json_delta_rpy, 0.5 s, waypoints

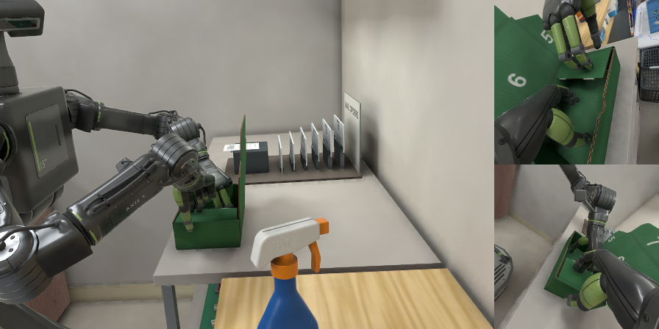R 439 -128 893, 1 17 -98, 6 98 17, 52, tips 14 15 124, 24 81 125, 6 82 125, -9 40 66, -22 40 59. L 464 -3 837, 0 0 -100, -69 73 0, 69, tips 16 -7 125, 24 -90 125, 7 -91 125, -10 -41 64, -22 -40 58. Base. Camera 606 -1010 1272, -4 96 -29, 100 3 -7

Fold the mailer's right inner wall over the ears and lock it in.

{"right": {"position": {"x": 1.1, "y": 5.8, "z": -9.2}, "rotation": {"roll": 13.6, "pitch": -0.9, "yaw": -0.2}, "grip": 0.52, "thumb": {"thumb_x": 0.1, "thumb_y": 0.0, "thumb_z": 0.0}, "index": {"index_x": 0.0, "index_y": -3.0, "index_z": 0.0}, "middle": {"middle_x": 0.7, "middle_y": -2.0, "middle_z": 0.8}, "ring": {"ring_x": 0.0, "ring_y": -0.1, "ring_z": 0.0}, "little": {"little_x": 0.1, "little_y": 0.0, "little_z": 0.1}}, "left": {"position": {"x": -1.6, "y": 4.0, "z": -15.7}, "rotation": {"roll": 0.1, "pitch": 0.1, "yaw": 0.1}, "grip": 0.74, "thumb": {"thumb_x": -1.6, "thumb_y": 2.5, "thumb_z": 0.2}, "index": {"index_x": -0.3, "index_y": 0.2, "index_z": 0.0}, "middle": {"middle_x": -0.5, "middle_y": 1.0, "middle_z": 1.1}, "little": {"little_x": 0.2, "little_y": 0.0, "little_z": 0.1}}, "base": {"forward": 0.1, "left": -0.1, "turn_left": 0.0}}
